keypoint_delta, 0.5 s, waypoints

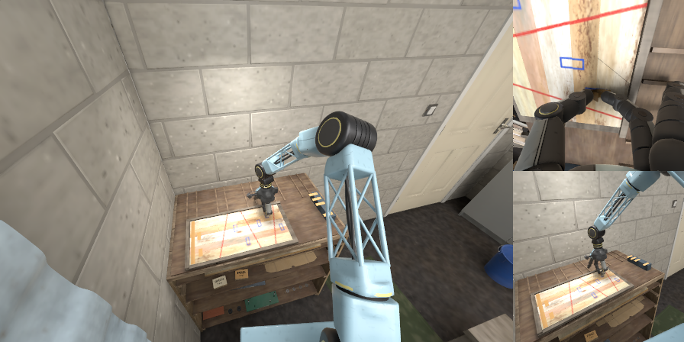R 52 836 710, 2 100 -9, -26 9 96, 13, tips 0 -21 176, 30 118 163, 0 15 177, -30 122 160. Base. Camera 886, 0 61 79, 100 0 0

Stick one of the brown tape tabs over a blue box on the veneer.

R501504495503499488497502513t500496500i500507494m500509501r500502498 B500500500
